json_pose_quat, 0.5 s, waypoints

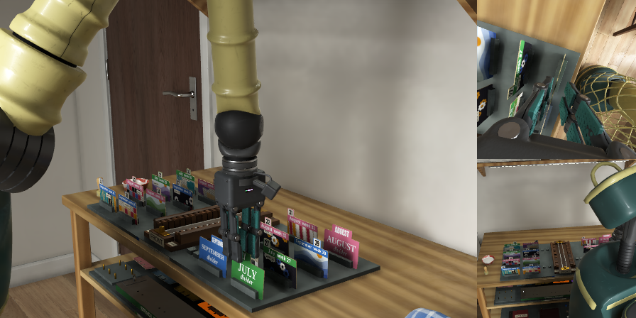R 464 -364 90, 0 1 -100, -93 36 1, 24. Camera -486 -1029 541, 80 56 -24, 57 -82 -2
{"arm": {"position": [0.464, -0.364, 0.090], "rotation": [0.001, -0.566, 0.824, 0.004], "gripper": 0.024}}

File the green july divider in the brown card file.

{"arm": {"position": [0.464, -0.364, 0.085], "rotation": [-0.002, -0.567, 0.824, 0.000]}}
